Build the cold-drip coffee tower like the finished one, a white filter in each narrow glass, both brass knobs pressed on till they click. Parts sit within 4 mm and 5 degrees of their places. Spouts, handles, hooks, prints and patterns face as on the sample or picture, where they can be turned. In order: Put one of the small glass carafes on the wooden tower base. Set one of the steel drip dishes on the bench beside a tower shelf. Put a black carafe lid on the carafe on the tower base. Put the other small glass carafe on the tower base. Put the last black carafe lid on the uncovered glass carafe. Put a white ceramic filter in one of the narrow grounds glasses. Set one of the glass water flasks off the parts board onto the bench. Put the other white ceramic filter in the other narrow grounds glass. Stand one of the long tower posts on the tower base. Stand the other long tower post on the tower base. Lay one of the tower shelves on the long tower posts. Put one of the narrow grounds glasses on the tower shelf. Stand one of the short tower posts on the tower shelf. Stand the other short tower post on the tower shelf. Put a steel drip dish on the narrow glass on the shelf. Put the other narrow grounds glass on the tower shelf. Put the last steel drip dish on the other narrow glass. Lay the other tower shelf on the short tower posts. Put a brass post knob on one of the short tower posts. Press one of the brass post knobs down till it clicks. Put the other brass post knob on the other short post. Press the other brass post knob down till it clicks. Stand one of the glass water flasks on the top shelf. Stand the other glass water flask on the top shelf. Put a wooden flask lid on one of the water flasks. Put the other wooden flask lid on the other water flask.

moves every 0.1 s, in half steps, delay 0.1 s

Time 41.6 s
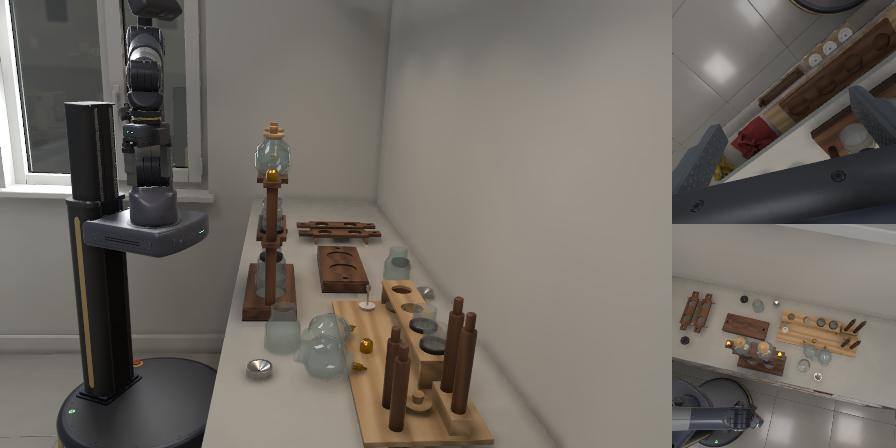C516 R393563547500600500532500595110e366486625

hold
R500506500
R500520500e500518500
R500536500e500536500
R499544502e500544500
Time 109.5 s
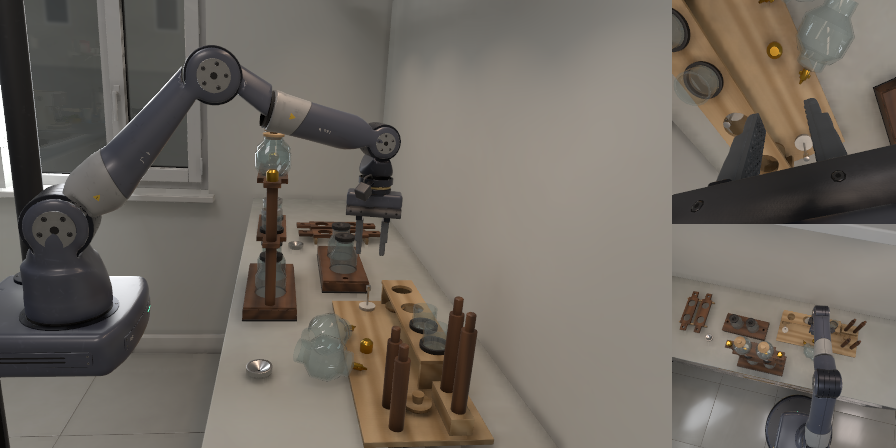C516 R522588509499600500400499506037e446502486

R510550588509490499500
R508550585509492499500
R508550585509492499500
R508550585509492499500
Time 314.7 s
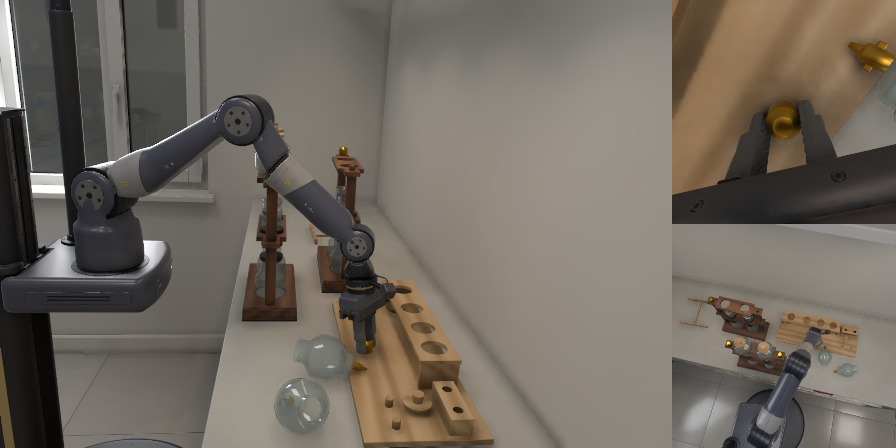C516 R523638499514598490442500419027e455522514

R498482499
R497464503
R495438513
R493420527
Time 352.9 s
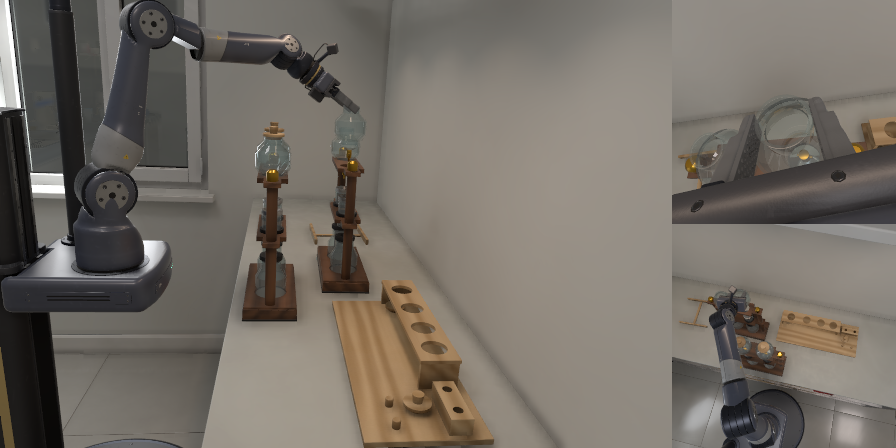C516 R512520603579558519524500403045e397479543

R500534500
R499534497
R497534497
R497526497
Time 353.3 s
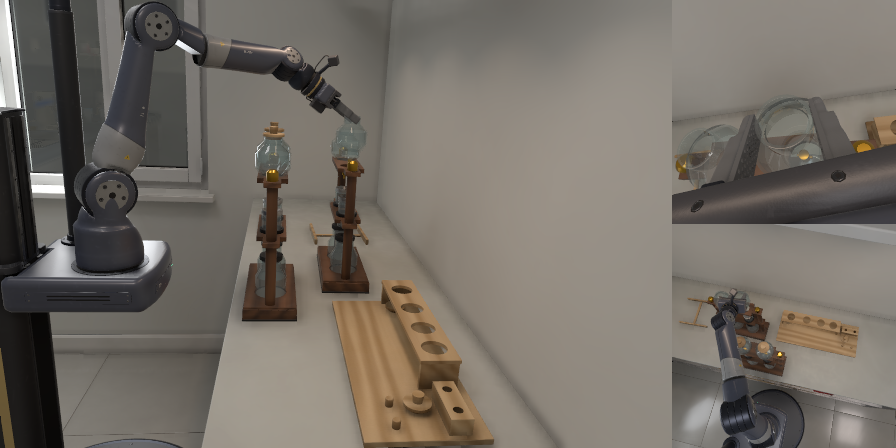C516 R513528604579558520524500403045e399479544

R497516497
R497510497500496500500
R499508497500490500500
R499508497500484500500
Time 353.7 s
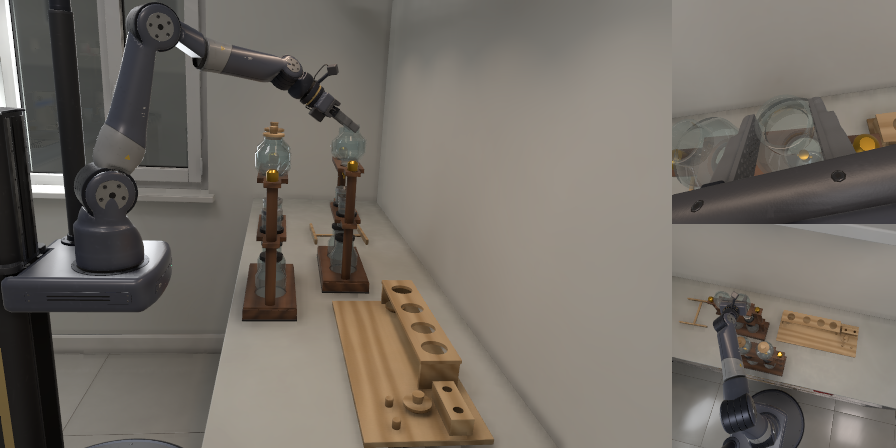C516 R513533604579558520525500403045e400479545

R498510499500480500500
R497514497500482500500
R499514497500486500500
R499510497
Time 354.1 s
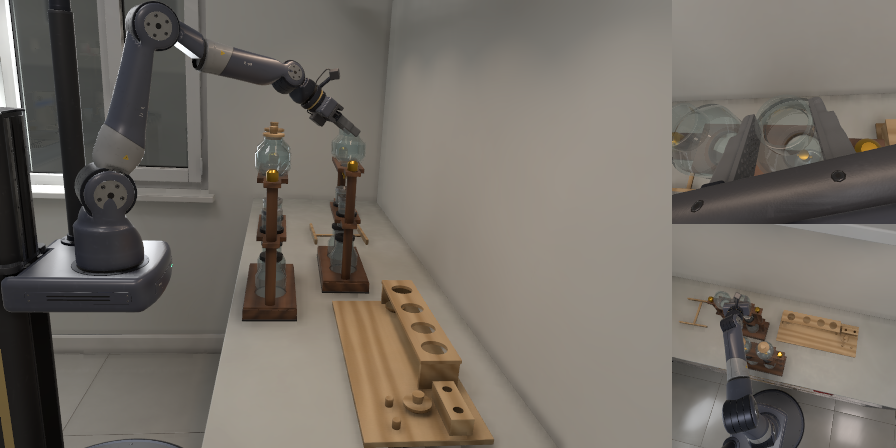C516 R513535605576558530538500407045e400479543

R499510497
hold
hold
hold
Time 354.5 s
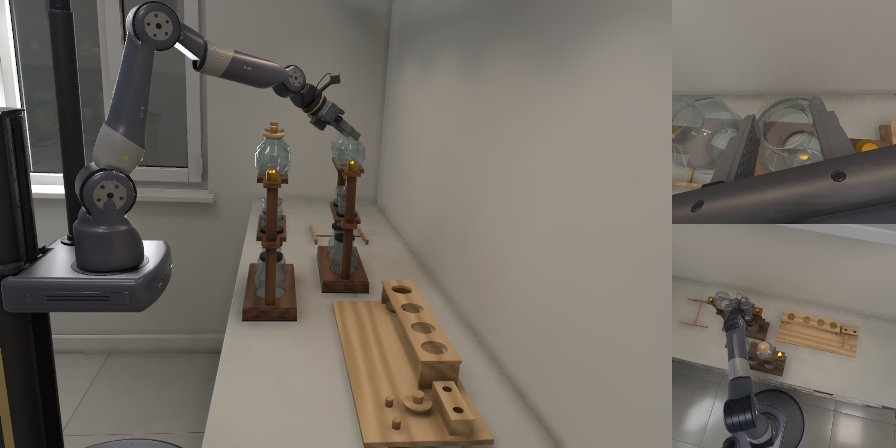C516 R513537604575558533540500409045e400479543

R498502499500500500516
hold
hold
hold
R493494495
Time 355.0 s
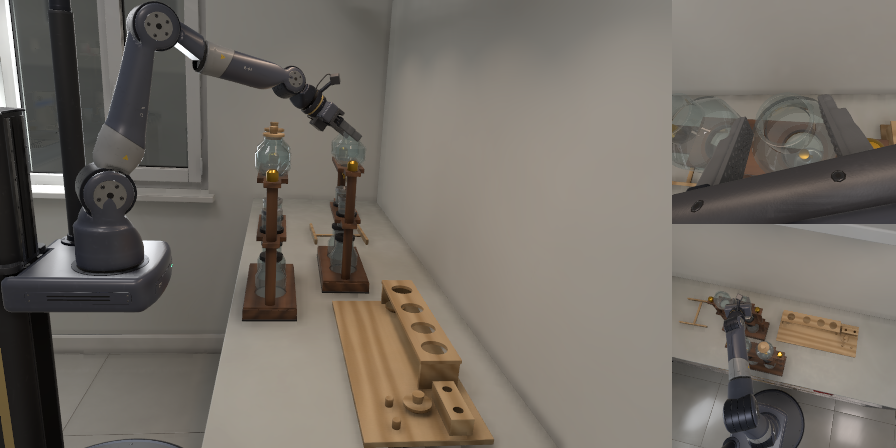C516 R513538605575558533540500409061e400479543

R482486490
R470476481
R463470472499502502500
R470476458499506502500
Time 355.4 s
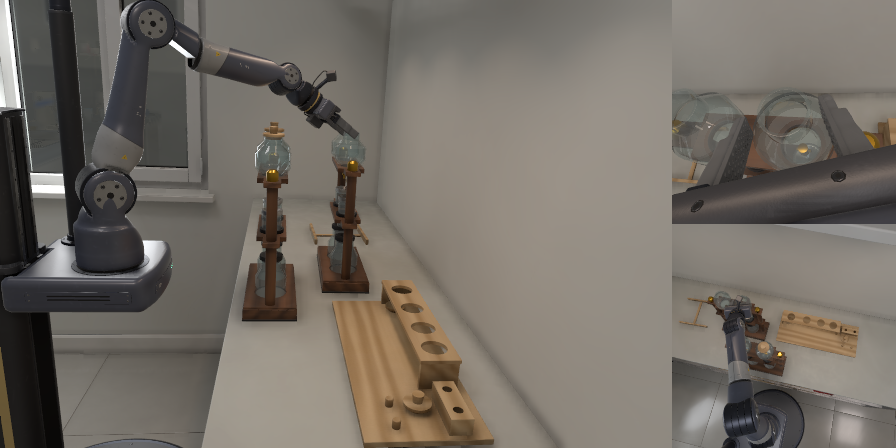C516 R510536603575558533540500409061e397478541

R485488440499510504500
R500500420497514508471
R511508400497520508500
R515512391497524509500
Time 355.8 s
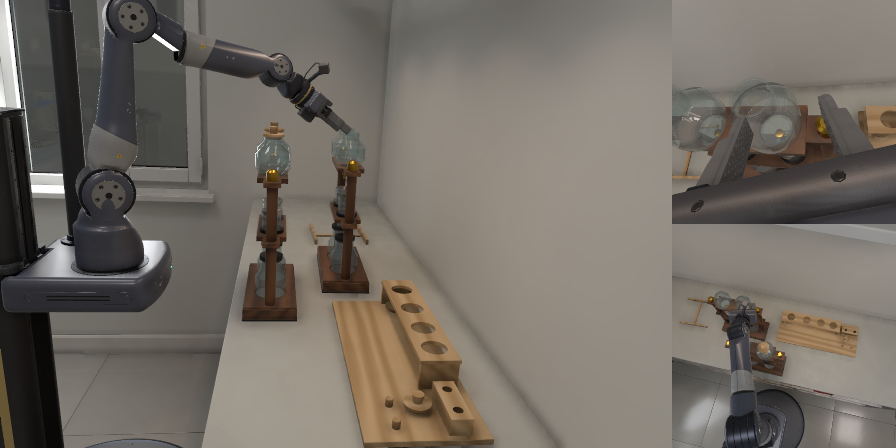C516 R506532591575560527534500406059e390476535

R515512384497526509500
R517514385497526508500
R516520387499526508500
R517528390500528506500
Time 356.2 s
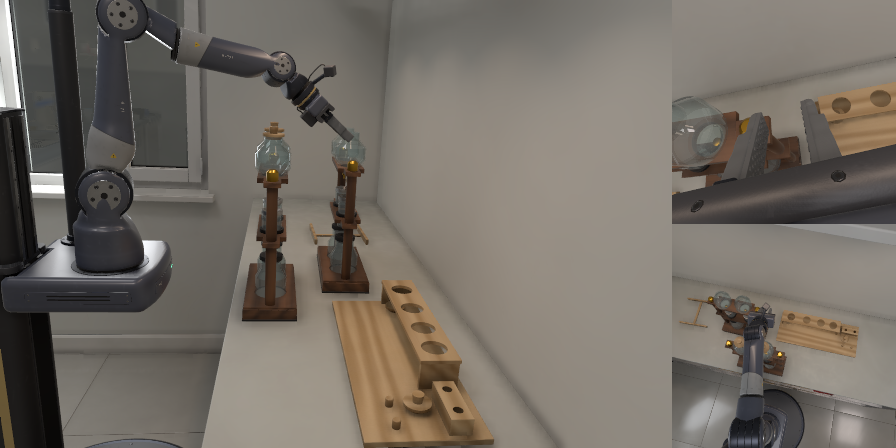C516 R509535567575565512516500401032e389476532

R518534394499528504500
R519540396499530504500
R521546397499532502500
R520552399500534500500
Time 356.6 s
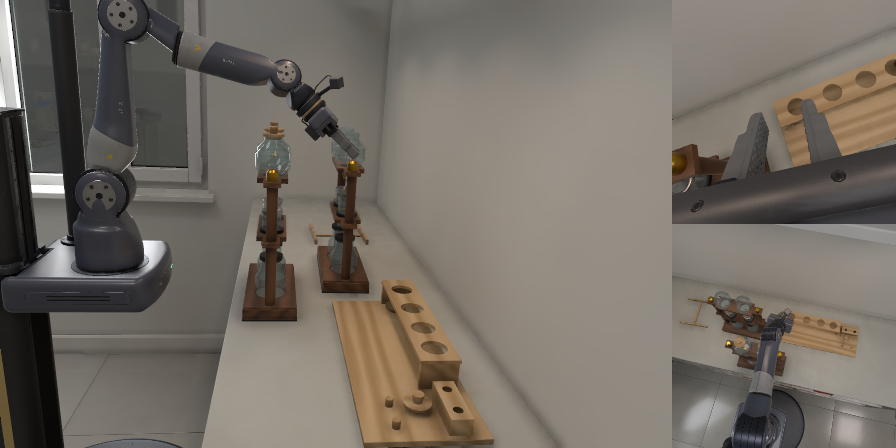C516 R513543543573569497495500400032e392476531

R521556403501534498500
R522560406499534497500
R521562410499534497500
R520566412499534497500
